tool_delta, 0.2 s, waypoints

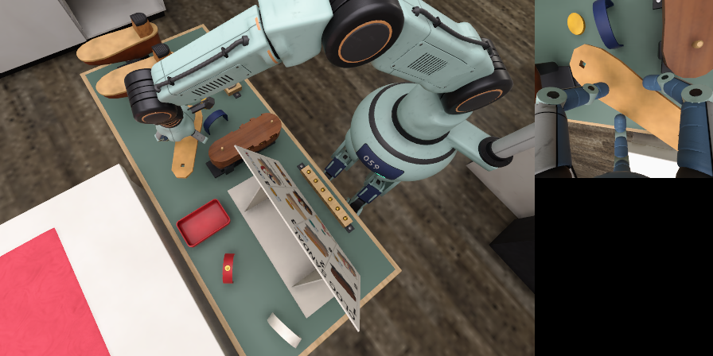R -180 614 358, -1 95 30, -1 30 -95, 55, tips 0 -30 141, 36 14 143, -36 14 143. Base. Camera 746, 7 94 35, 100 -7 0

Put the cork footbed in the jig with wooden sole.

R552487480500513532485t500500500i486498496m515498495 B500500500
